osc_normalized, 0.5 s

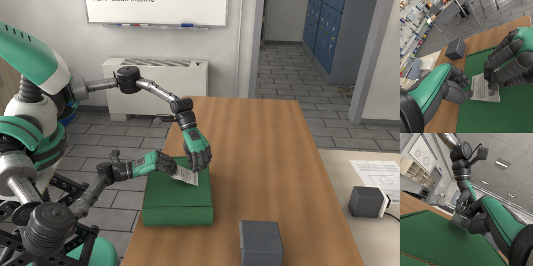R 526 -80 928, 82 20 -54, 56 -3 83, 0, tips 16 42 124, 21 54 125, 4 55 125, -12 50 121, -27 52 109. L 602 -75 922, 1 0 -100, -45 89 -1, 12, tips 15 -33 124, 21 -60 125, 4 -60 125, -12 -61 121, -28 -63 109. Base. Camera 561 -1020 1597, 6 87 -49, 100 -6 1

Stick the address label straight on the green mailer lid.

[-0.020, 0.004, -0.054, 0.000, 0.000, 0.000, 0.99, 0.000, 0.000, 0.000, 0.000, 0.000, 0.000, 0.000, 0.000, 0.000, 0.000, 0.000, 0.000, 0.000, 0.000, 0.000, -0.049, -0.048, -0.063, 0.000, 0.000, 0.000, 0.73, 0.000, 0.000, 0.000, 0.000, 0.000, 0.000, 0.000, 0.000, 0.000, 0.000, 0.000, 0.000, 0.000, 0.000, 0.000, 0.000, 0.000, 0.000]
